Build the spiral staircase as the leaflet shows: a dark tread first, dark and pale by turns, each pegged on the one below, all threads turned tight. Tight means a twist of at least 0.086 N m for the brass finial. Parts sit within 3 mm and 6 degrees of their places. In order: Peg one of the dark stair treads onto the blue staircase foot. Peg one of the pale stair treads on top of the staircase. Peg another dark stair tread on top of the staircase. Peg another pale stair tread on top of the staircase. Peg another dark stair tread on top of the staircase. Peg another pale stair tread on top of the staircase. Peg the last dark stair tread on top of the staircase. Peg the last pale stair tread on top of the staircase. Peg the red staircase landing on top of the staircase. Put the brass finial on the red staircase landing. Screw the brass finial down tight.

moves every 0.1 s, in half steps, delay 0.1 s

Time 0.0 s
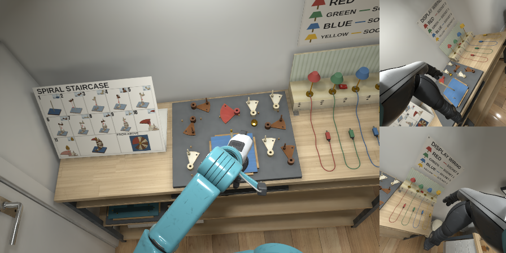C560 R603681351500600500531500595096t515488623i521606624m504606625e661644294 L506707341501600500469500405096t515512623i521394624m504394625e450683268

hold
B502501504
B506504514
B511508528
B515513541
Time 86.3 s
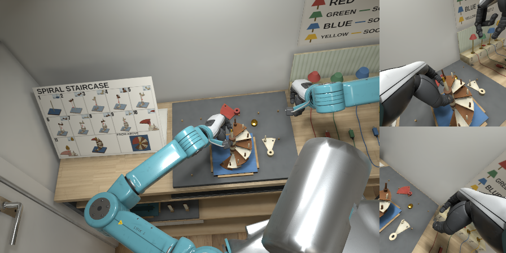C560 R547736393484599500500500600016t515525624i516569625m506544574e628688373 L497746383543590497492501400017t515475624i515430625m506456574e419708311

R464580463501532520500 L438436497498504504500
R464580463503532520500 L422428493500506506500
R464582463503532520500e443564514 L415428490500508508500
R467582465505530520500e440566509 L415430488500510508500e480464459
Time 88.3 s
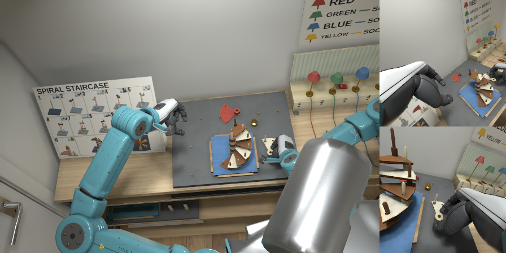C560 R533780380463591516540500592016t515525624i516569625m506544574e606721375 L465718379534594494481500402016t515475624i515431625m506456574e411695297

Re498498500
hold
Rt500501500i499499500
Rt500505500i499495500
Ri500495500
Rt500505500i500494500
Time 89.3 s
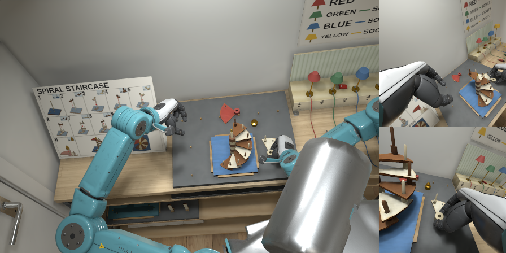C560 R533780380463591516540500592008t515530625i515562626m506544574e606721375 L465718379534594494481500402016t515475624i515431625m506456574e411695297

Rt501513496i502487495m500500497
Rt502516495i503486495
Rt501517495i502486495m500500497
R500482498m500500497
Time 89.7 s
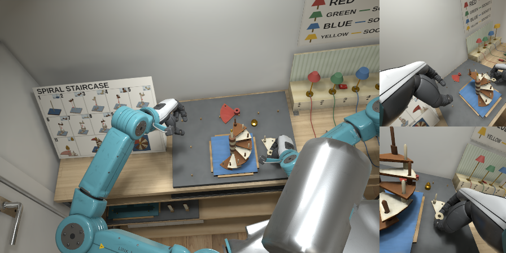C560 R533780380463591516540500592006t515531624i516561625m506544571e606721375 L465718379534594494481500402016t515475624i515431625m506456574e411695297

R500456498m500500497
R492426500t502515495m500500497e495460512
R478402503e481446515
R460390504500498500500m500500497e467442515
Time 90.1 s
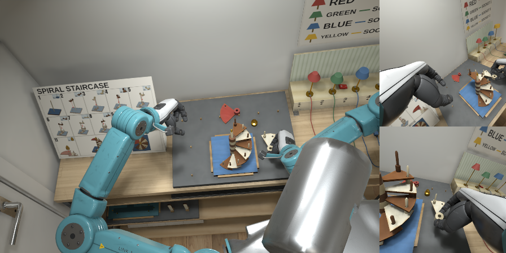C560 R531765380462591516540500592006t515531624i515561625m506544568e604713377 L465718379534594494481500402016t515475624i515431625m506456574e411695297

R448388504500496500500e454442512
R438392505e446442508
R430396505498496500500m500500497e440424503
R420406505500496500500e432406495
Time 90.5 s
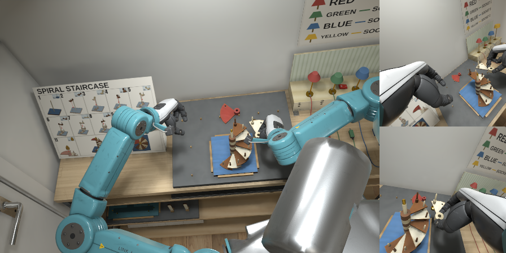C560 R518742381462591515537500593006t515531624i515561625m506544565e593699378 L465718379533594494481500402016t515475624i515431625m506456574e411695297

R414420504500496500500e427410485
R426452501e437448483
R448488500
R472506501
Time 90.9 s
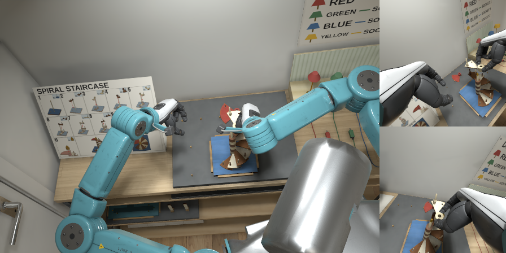C560 R503731382462592514536500593006t515531624i515561625m507544563e582687376 L465718379534594494481500402016t515475624i515431625m506456574e411695297

hold
R498500500
R500500500
hold
R500504502502502502500
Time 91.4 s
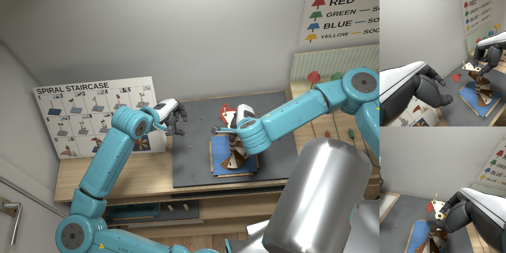C560 R501732382462591514536500593006t515531624i515561625m507544563e578688375 L465718379534594494481500402016t515475624i515431625m506456574e411695297

R500508502504506504500
R500506502504506502500
hold
R500506500500502500500
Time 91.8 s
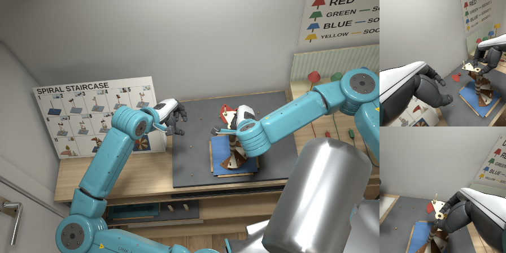C560 R501733382461590517538499592006t515531624i515561625m507544563e578689375 L465718379534594494481500402016t515475624i515431625m506456574e411695297

R500510500
R500514500
R500514500
R500514500
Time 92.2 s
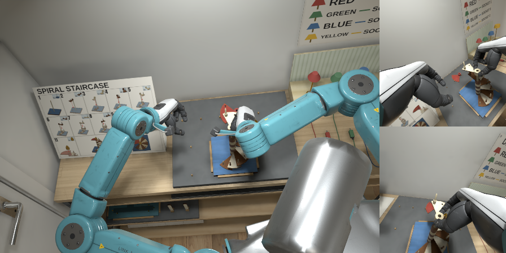C560 R501735382461590517539499592006t515531624i515561625m507544563e577690375 L465718379534594494481500402016t515475624i515431625m506456574e411695297

R500514500
R500510500
R500506500
hold
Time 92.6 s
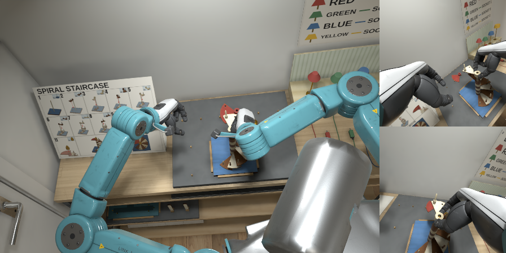C560 R501737382461590517539499592006t515531624i515561625m507544563e577691375 L465718379534594494481500402016t515475624i515431625m506456574e411695297

hold
hold
R500502500
R500506500
R500510500
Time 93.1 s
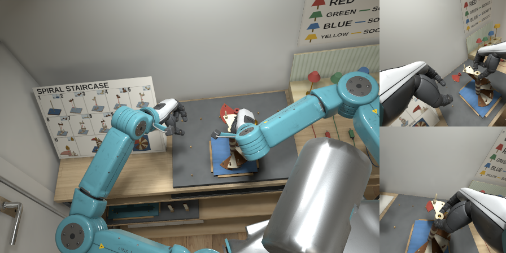C560 R501738382461590517539499592006t515531624i515561625m507544563e577692375 L465718379534594494481500402016t515475624i515431625m506456574e411695297

R500510500
R500508500500508500500
R500508498500518500500
R500508498500518500500
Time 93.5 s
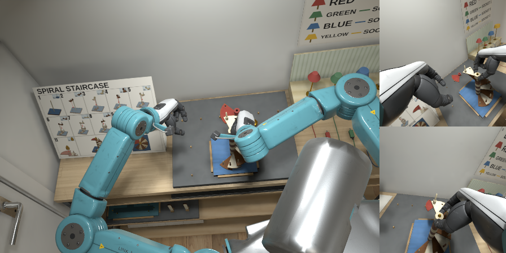C560 R501740382462590519543499590007t515531624i515561625m507544563e577693375 L465718379533594494481500402016t515475624i515431625m506456574e411695297

R500510500
R500512500500498500500e504498502
R500512500500490500500
R500510500500488500500
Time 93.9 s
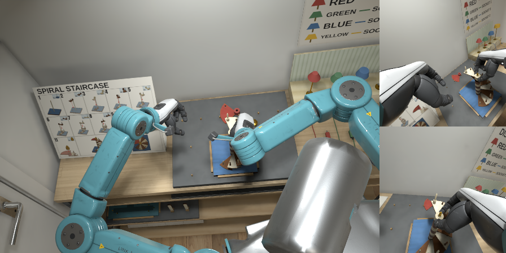C560 R501742382462590520545499589006t515531624i515561625m507544563e575694374 L465719379534594494481500402016t515475624i515431625m506456574e411695297

R500510500500486500500
R502512502500486500500
R502512502500490500500
R500512500500494500500
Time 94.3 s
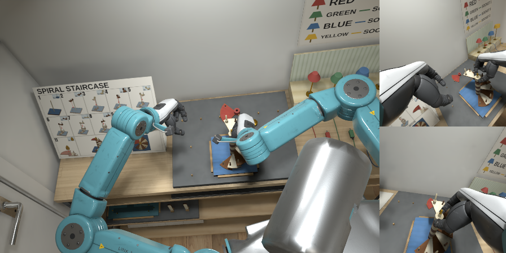C560 R501745382461590516537499593006t515531624i515561625m507544563e578695375 L465718379534594494481500402016t515475624i515431625m506456574e411695297

hold
hold
Rt502512497i502488497m500501499
Rt501505499i501496499
Rt500499500i500501500m500499500
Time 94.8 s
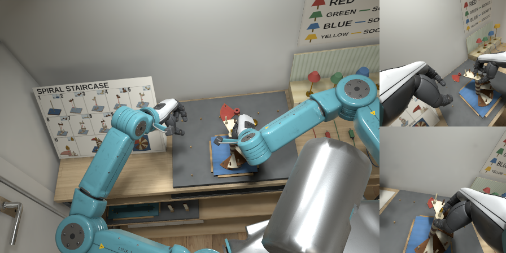C560 R501745382460590516536499593007t516531624i515561625m507545563e578695376 L465718379534594494481500402016t515475624i515431625m506456574e411695297

Rt500499500m500499501
Rt500498500i500501500
Rt500498500i500502500
Rt500496500i500504500
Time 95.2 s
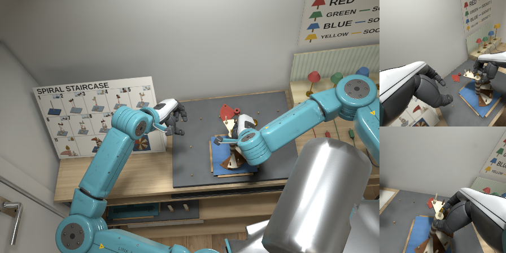C560 R501745382460590516536499593009t516529624i516563625m507544564e578695376 L465718379534594494481500402016t515475624i515431625m506456574e411695297

Rt500496500i500505500
Rt500498500
Ri499503500
hold
R500498500
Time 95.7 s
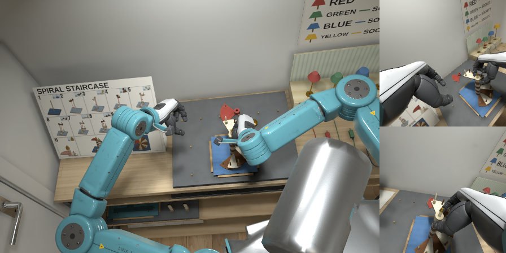C560 R501746382460590516536499593015t515526624i515568625m507544564e578695376 L465718379534594494481500402016t515475624i515431625m506456574e411695297

hold
R500498500m500500502
R502494500m500499506
R510478498t500499500m500500506
